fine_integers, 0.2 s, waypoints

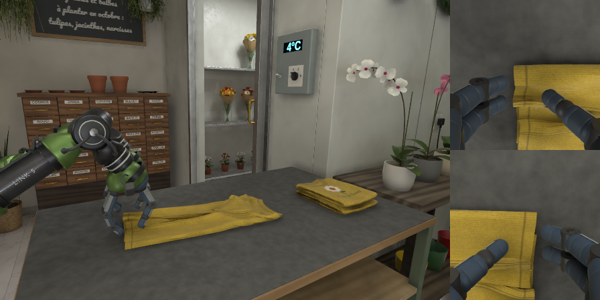R 546 -44 852, -1 0 -100, -99 -16 1, 34, tips 0 -26 146, 12 25 147, -12 25 147. L 539 78 852, -2 0 -100, 100 -5 -2, 33, tips 0 26 145, 12 -24 146, -12 -25 146. Base. Camera 571 -671 1166, 31 93 -22, 95 -32 1
54580,-4384,85190,23880,-20242,-147,3370,0,-2597,14572,1152,2483,14670,-1151,2484,14654,53880,7756,85210,-22626,-21600,180,3347,0,2600,14530,1152,-2442,14620,-1151,-2474,14636,0,0,0

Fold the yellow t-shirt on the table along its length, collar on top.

54572,-4377,84520,23878,-20242,-149,3397,0,-2518,14512,1152,2451,14655,-1152,2484,14638,53871,7763,84540,-22624,-21599,181,3366,0,2606,14576,1152,-2479,14629,-1151,-2548,14645,2,6,-2
